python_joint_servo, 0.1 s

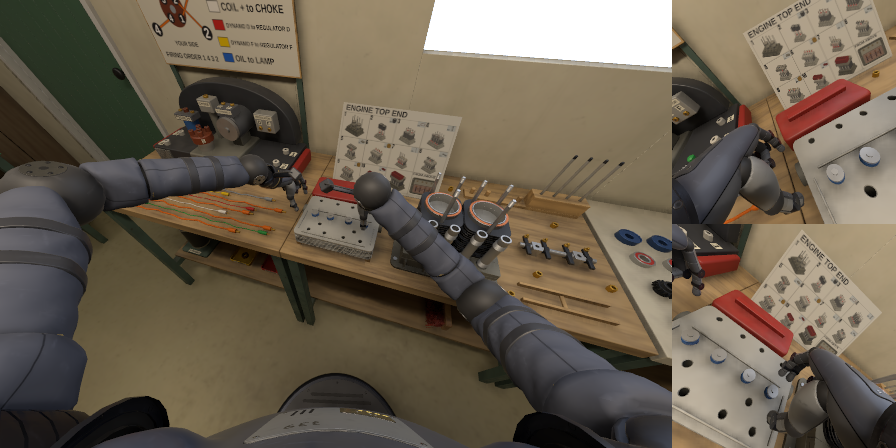R joints 43 12 -46 101 7 -104 58, 570 -70 122, 0 0 -100, 97 -25 0, 51, tips 14 14 124, 24 80 126, 6 80 125, -10 40 66, -21 39 59. L joints 90 36 -112 80 75 -29 46, 669 137 99, 0 -21 -98, -97 26 -5, 43, tips 15 -7 125, 15 -86 126, 6 -44 74, -10 -40 66, -22 -39 60. Torso joints 681. Base. Head 2 49. Camera 128 3 609, 65 2 -76, 3 -100 0
right.servo_j([0.755, 0.214, -0.796, 1.769, 0.129, -1.811, 1.006])
right.gripper.move(0.051)
right.move_thumb(0.014, 0.014, 0.124)
right.move_index(0.024, 0.080, 0.126)
right.move_middle(0.006, 0.080, 0.125)
right.move_ring(-0.010, 0.040, 0.066)
right.move_little(-0.021, 0.039, 0.059)
left.servo_j([1.575, 0.620, -1.961, 1.390, 1.313, -0.505, 0.795])
left.gripper.move(0.043)
left.move_thumb(0.015, -0.007, 0.125)
left.move_index(0.015, -0.086, 0.126)
left.move_middle(0.006, -0.044, 0.074)
left.move_ring(-0.010, -0.040, 0.066)
left.move_little(-0.022, -0.039, 0.060)
torso.move(0.681)
base.move(0.000, 0.000, 0.000)
head.move(0.031, 0.864)

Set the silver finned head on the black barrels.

right.servo_j([0.735, 0.216, -0.797, 1.757, 0.118, -1.784, 1.018])
right.move_thumb(0.015, 0.014, 0.124)
right.move_index(0.024, 0.079, 0.126)
left.servo_j([1.531, 0.596, -1.959, 1.352, 1.282, -0.478, 0.808])
left.gripper.move(0.044)
left.move_thumb(0.015, -0.006, 0.125)
